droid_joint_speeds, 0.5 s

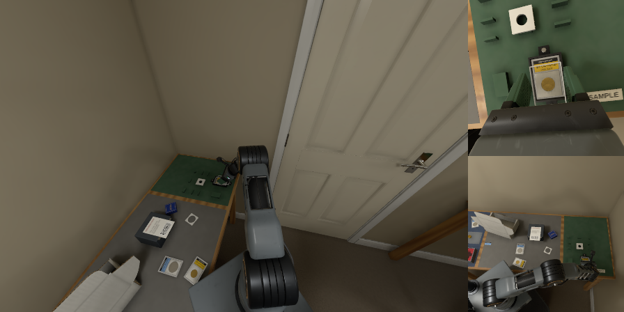R joints 26 60 82 -118 -44 -122, 617 -146 867, 45 46 -76, 72 -69 1, 58. Torso joints 562. Base. Camera 13 123 1600, 66 -39 -65, -51 -86 0

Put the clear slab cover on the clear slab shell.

[-0.05, 0.06, -0.08, -0.01, 0.01, 0.08, 0.42, 0.000, 0.000, 0.000, 0.000]
